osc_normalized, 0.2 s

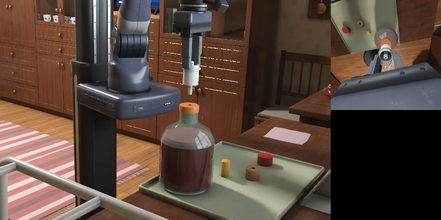R 533 -159 328, 1 0 -100, 31 -95 0, 36. Base. Camera 1253 -870 490, -72 64 -27, 65 76 3

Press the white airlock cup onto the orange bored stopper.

[0.001, -0.001, -0.105, 0.000, 0.000, 0.000, 1.00, 0.000, 0.000, 0.000]
